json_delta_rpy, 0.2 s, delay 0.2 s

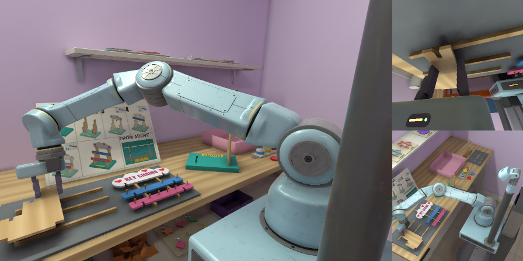R 555 388 835, -25 -1 -97, -3 -100 2, 37. Base. Camera -99 437 1151, 74 -62 -24, -64 -77 3

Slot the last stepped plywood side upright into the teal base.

{"arm": {"position": {"x": -2.1, "y": -51.4, "z": 22.5}, "rotation": {"roll": -7.9, "pitch": -2.6, "yaw": -9.3}, "grip": 0.00}}
